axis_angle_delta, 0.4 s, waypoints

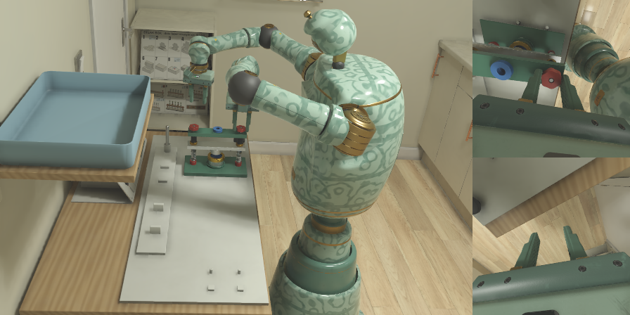R 480 -407 141, -1 -1 -100, 97 -26 0, 42. L 330 -110 176, 0 0 -100, -100 8 0, 32. Base. Camera 474 1469 964, -7 -86 -50, -100 5 7

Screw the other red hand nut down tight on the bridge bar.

right position: 0.0 0.0 0.0
left position: 0.0 0.0 0.0; rotation: -0.01 0.00 -1.00 52.6; gripper: 2.2
base: 0.0 0.0 0.0
